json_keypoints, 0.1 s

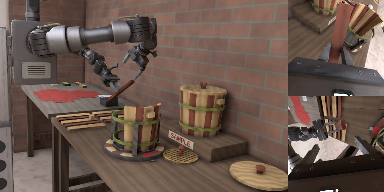R 533 -61 1151, -23 60 -77, 27 -72 -64, 110. L 514 38 1018, 34 -76 -55, -87 -47 12, 32. Base. Camera -69 -1456 1311, 44 88 -20, 90 -44 6
{"right": {"points": [560.9, -133.0, 1243.3, 515.6, -14.9, 1192.5, 551.2, -107.9, 1109.6]}, "left": {"points": [473.3, 129.9, 1083.7, 491.6, 26.2, 1020.7, 536.6, 50.6, 1014.6]}, "base": [0.0, 0.0, 0.000]}

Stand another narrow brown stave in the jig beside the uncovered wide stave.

{"right": {"points": [561.4, -133.7, 1242.9, 516.1, -15.4, 1192.6, 551.6, -108.0, 1109.4]}, "left": {"points": [462.5, 134.1, 1093.0, 492.6, 29.6, 1041.3, 511.1, 37.1, 1040.8]}}
